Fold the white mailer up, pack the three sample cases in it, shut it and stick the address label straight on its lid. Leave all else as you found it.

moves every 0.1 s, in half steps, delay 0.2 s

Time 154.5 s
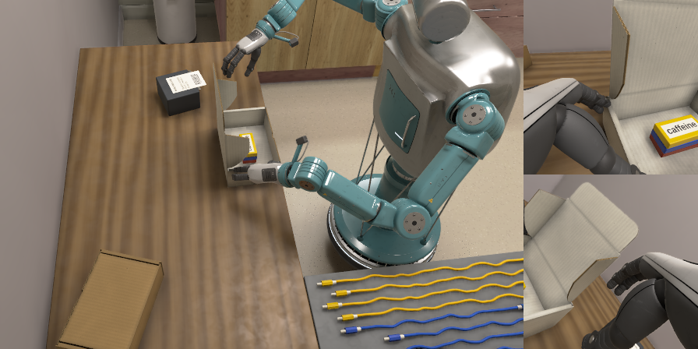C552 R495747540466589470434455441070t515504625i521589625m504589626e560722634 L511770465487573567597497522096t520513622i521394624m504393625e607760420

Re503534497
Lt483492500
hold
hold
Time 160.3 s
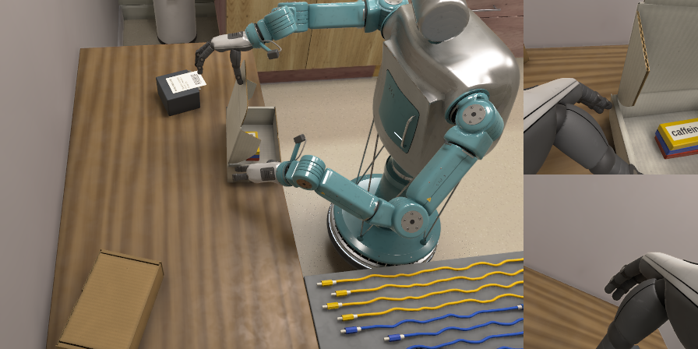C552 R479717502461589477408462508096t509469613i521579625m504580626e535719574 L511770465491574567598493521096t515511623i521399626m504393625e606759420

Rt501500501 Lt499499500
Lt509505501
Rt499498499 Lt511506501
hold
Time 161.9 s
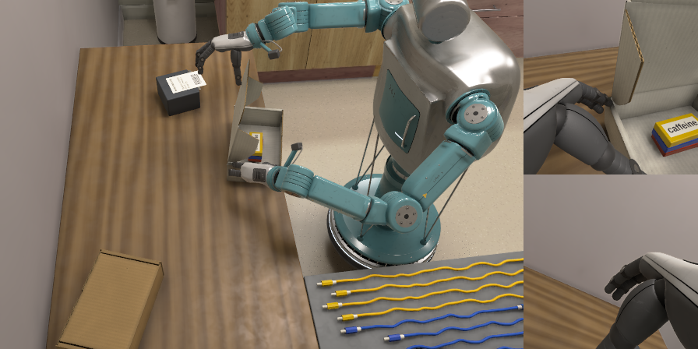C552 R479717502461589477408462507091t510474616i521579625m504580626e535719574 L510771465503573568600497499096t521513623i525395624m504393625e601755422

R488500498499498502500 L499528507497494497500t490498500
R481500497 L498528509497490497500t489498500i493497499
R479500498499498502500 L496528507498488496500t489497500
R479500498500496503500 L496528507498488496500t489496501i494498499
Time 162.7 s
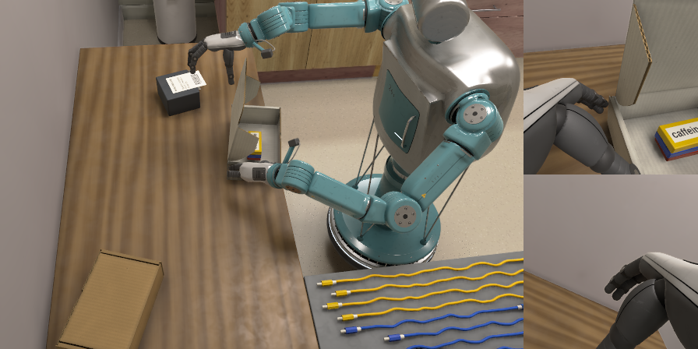C552 R474716501460588476408460505091t510473616i521579625m504580626e535719574 L508771467498574568599495509096t518520620i517392623m504393625e601756423

R480502499500498503500 L495520509497488503500t488484504
R483500499499496502500 L495520509498488506500t487481504
R487502500500498500500 Lt488480505
Lt488479505
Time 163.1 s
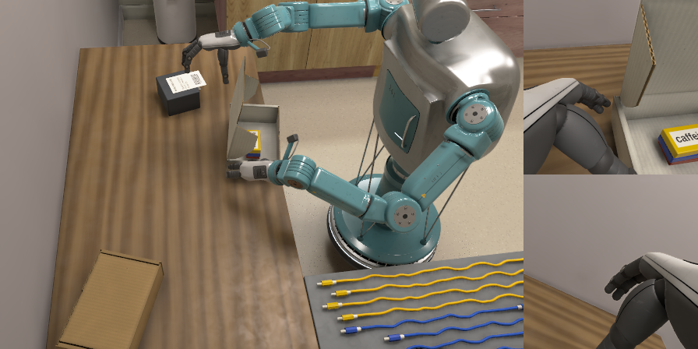C552 R470716501459588474409459503091t510473616i521579625m504580626e535719573 L507771468494574567598493516096t516520620i521394624m504393625e602757423

Lt488477505
Lt488477505
L497520503t488476505
L499514502t487477504
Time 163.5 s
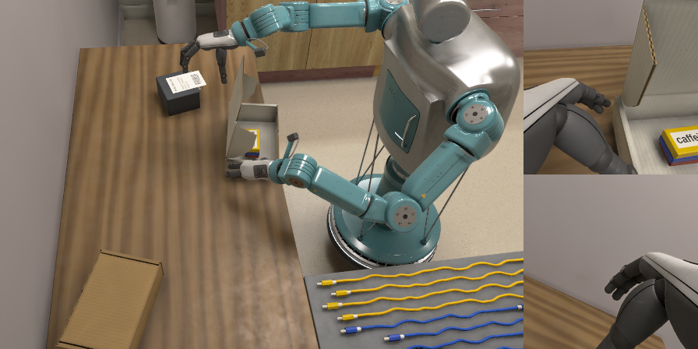C552 R469716501459588474409459502092t510473616i521579625m504580626e535719573 L507771468492573568598493518096t517516622i521394624m504393625e602758424

L497506500t487476504
L497500500496498505500t487479503
Rt500497498 L497496500e504496493
L499492502t489488500
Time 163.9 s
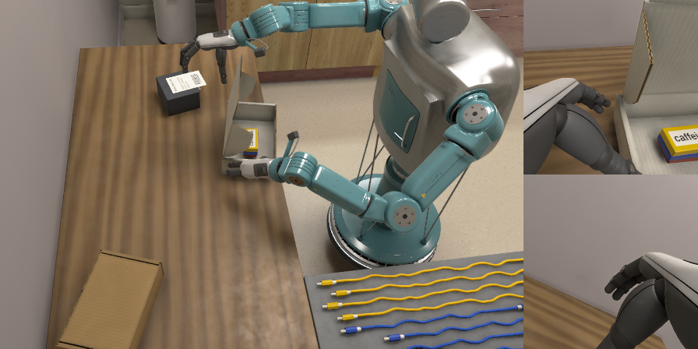C552 R469716501459588474409459502092t510473616i521579625m504580626e535719573 L507770468492574567598493518096t515508624i521394624m504393625e602757423

L500490500t492493500
L498494499t496499499
Lt503508499
Lt509515498
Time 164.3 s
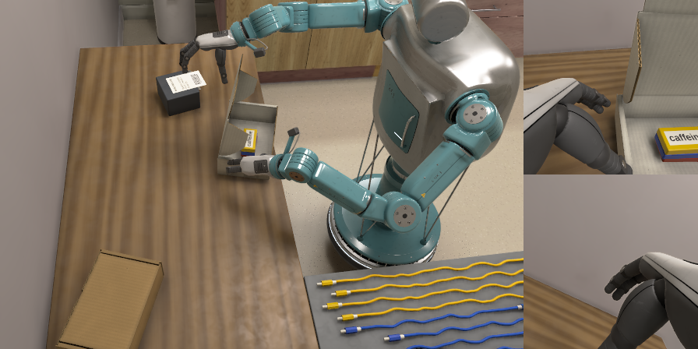C552 R469716501460588474409459502094t510470614i521579625m504580626e535719573 L507767469491574566598495519087t504495625i521394624m504393625e601756422

Lt510514498
Lt507510498
L493502505500510500500
L478502513500532500500
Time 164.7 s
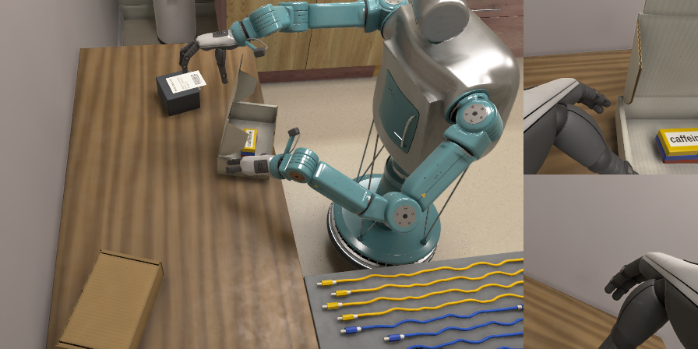C552 R469716501460588474409459502094t510470614i521579625m504580626e535719573 L507767468491574566598496519096t513509624i521394624m504393625e601756422

L473506519500540500500
L481512516500530500500
L491522508500516500500
L496530502
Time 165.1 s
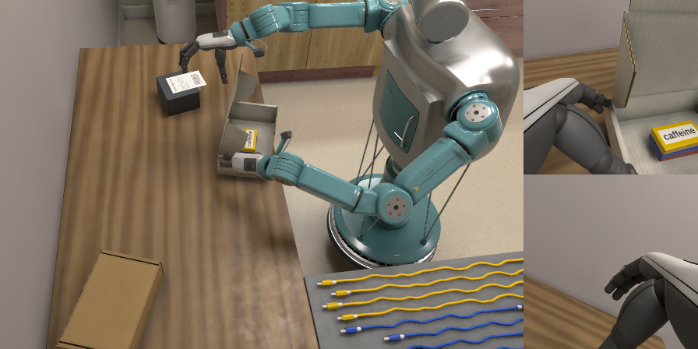C552 R469716501460588474409459502094t510470614i521579625m504580626e535719573 L503769472506574567600495496096t515512623i521394624m504393625e594751427

L500534500i499501500
L502532501
Lt495499500
Lt493498500i495500500
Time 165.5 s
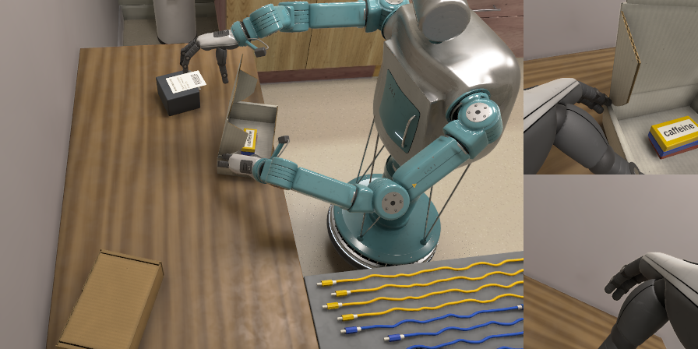C552 R469716501459588474409459502094t510470614i521579625m504580626e535719573 L502770471507574567600497493096t520513623i524394624m504393625e593751429

hold
Lt492497501i494500500
R496502502 L503530505497498497500t491497500
R494502508 L504530508497494497500t490496500i493500499
R492502509 L505530510495490496500t490496500
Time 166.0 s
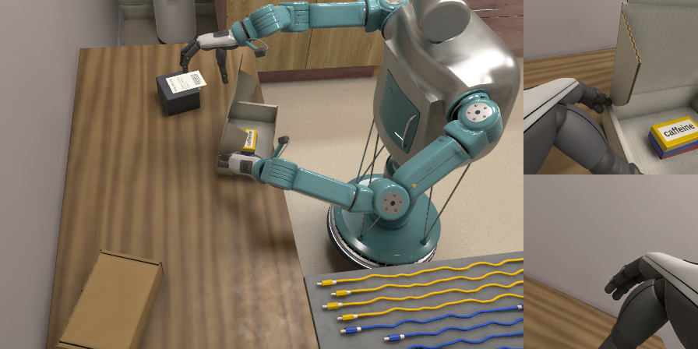C552 R469716501459588474409459502094t510470614i521579625m504580626e535719573 L502770471506573568600497493096t519514622i524395624m504393625e593751429

R491502511500502500500 L505530510497488497500t490494501
R491502511 L505532507498488496500i494502500
R492502509500502500500 L505532507498490496500t490493501i494503501
R494502510 L504532508497488497500t490492500i494505501
